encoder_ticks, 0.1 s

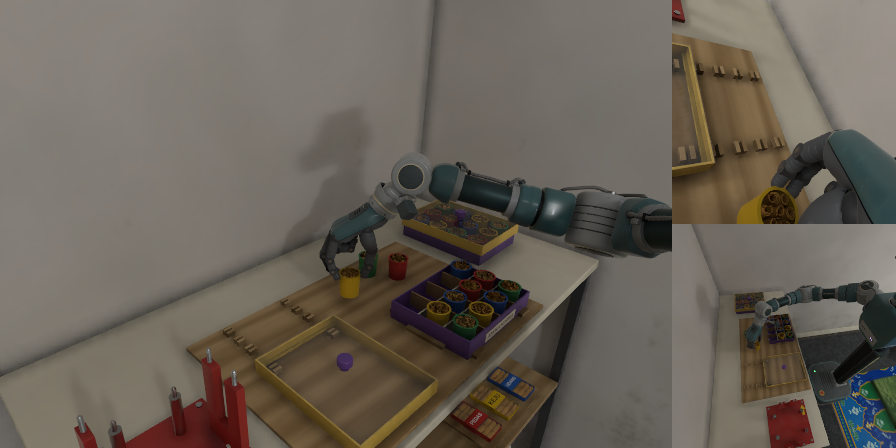R joints 62 35 -54 76 71 -64 -15, 675 -123 936, 0 0 -100, 71 70 0, 36, tips 15 20 124, 24 71 125, 6 72 125, -10 40 65, -21 39 59. Torso joints 708. Base. Camera 138 457 1412, 64 -64 -43, -70 -71 2
2750,2444,1430,2910,2858,1314,1875,36,15,20,124,24,71,125,6,72,125,-10,40,65,-21,39,59,708,0,0,2048

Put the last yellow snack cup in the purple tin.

2778,2480,1439,2953,2884,1273,1893,21,16,26,123,23,69,125,6,70,125,-10,40,63,-20,39,56,707,0,0,2048
